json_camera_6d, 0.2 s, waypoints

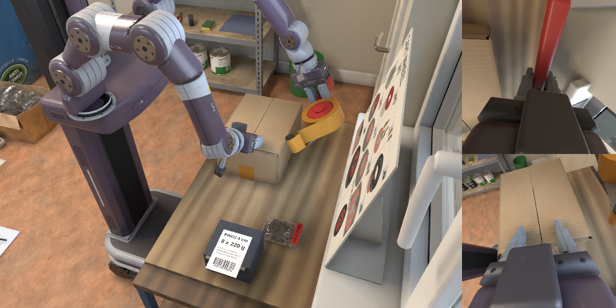R 51 -48 1108, 37 -11 92, 91 25 -34, 60. L 273 -153 1149, 45 76 46, 78 -9 -61, 26. Base. Camera 896, -6 -72 -69
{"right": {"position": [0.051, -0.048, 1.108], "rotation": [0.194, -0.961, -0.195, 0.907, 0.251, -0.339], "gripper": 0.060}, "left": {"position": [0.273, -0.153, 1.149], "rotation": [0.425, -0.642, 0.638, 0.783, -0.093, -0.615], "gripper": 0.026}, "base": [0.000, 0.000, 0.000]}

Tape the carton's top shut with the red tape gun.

{"right": {"position": [0.050, -0.046, 1.111], "rotation": [0.200, -0.961, -0.190, 0.906, 0.255, -0.338], "gripper": 0.060}, "left": {"position": [0.251, -0.189, 1.130], "rotation": [0.492, -0.660, 0.568, 0.613, -0.200, -0.764], "gripper": 0.017}, "base": [0.000, 0.000, 0.000]}
